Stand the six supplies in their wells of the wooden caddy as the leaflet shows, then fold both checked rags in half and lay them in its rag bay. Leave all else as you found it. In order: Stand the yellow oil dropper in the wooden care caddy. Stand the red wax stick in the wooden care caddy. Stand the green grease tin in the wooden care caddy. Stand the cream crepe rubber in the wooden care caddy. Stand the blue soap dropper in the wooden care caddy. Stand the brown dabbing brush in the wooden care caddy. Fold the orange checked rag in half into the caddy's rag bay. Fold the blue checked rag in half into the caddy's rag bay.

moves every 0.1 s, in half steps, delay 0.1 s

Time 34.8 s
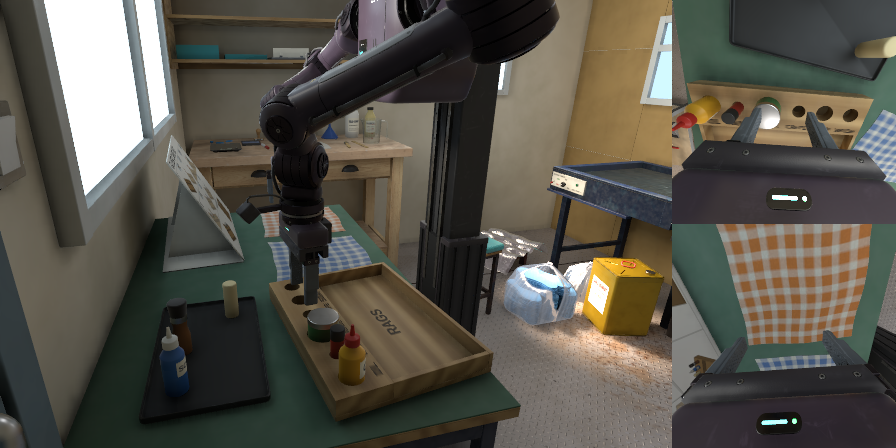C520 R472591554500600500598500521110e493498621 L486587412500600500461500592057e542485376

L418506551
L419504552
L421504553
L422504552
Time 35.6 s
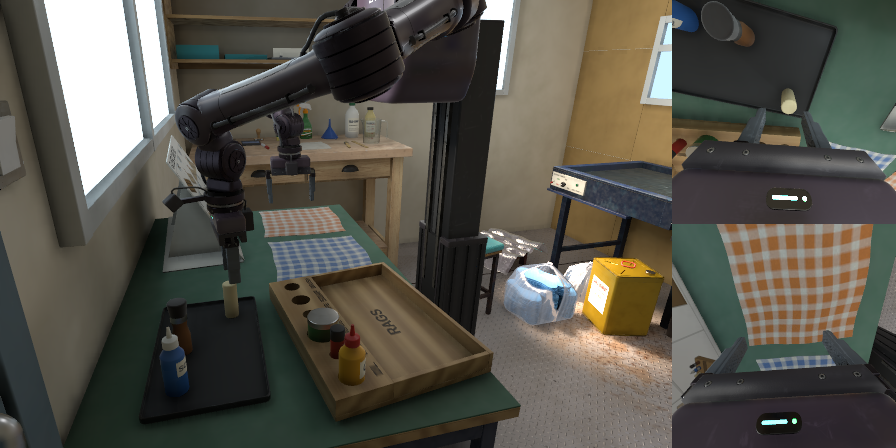C520 R472591554500600500598500521110e493497621 L454590432500600500461500592052e511495392

hold
hold
hold
hold
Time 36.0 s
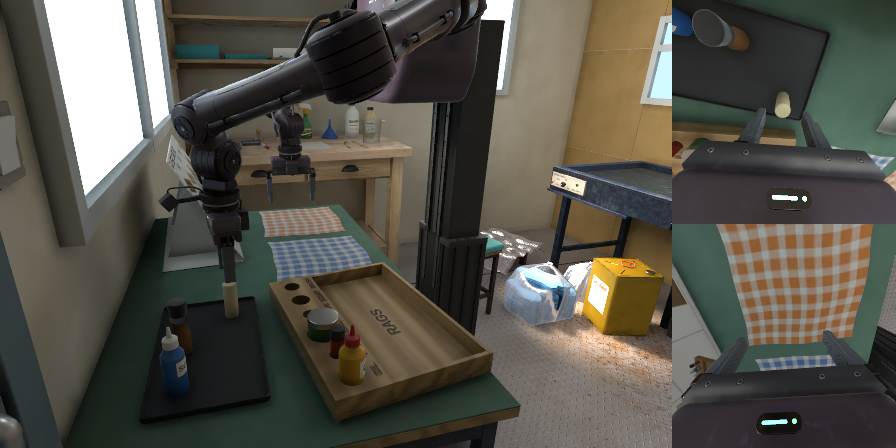C520 R472591554500600500598500521110e493497621 L453590432500600500461500592052e510495393

hold
L503500497
hold
L504500498
hold
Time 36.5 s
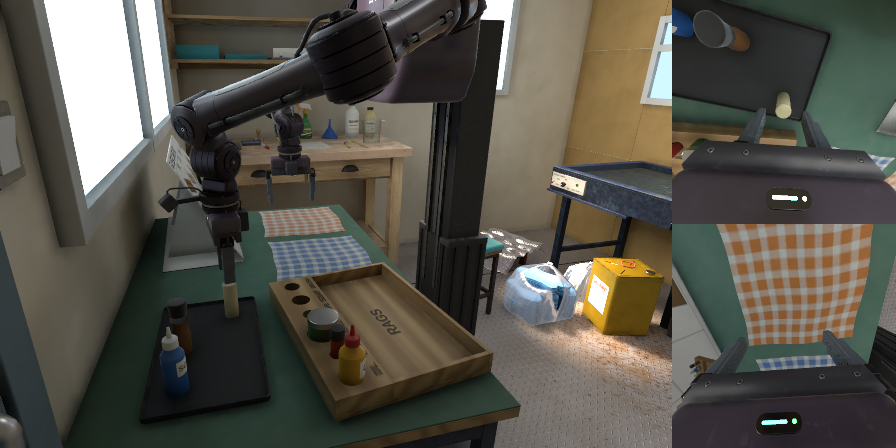C520 R472591554500600500598500521110e493497621 L453590432500600500461500592052e510495392

hold
hold
L503524500e491504508
L503550500500500500462
L501554498
